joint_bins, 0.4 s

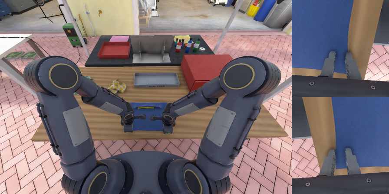R joints -14 35 2 132 -49 28 -28, 317 -123 13, 0 0 -100, 100 1 0, 20. L joints -20 38 1 129 -45 28 -27, 324 98 13, 0 0 -100, -100 0 0, 20. Torso joints 466. Base. Head 0 52. Camera 47 0 693, 62 0 -78, 0 -100 0

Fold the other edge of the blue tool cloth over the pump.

129 129 129 126 129 129 126 24 130 129 130 125 130 131 125 23 128 128 128 128 128 128
